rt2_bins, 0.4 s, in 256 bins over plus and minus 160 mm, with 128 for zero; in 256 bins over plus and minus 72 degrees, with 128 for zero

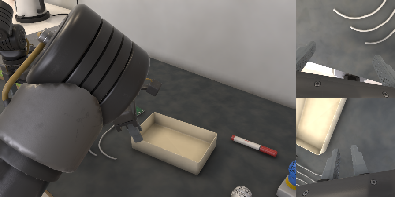R 600 -198 157, 27 -16 -95, -77 -62 -12, 22. L 599 233 106, 0 0 -100, 0 -100 0, 110. Camera 153 -529 619, 70 46 -55, 54 -84 -2

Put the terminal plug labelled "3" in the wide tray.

0 157 196 112 114 116 152 204 128 128 128 128 128 128 0
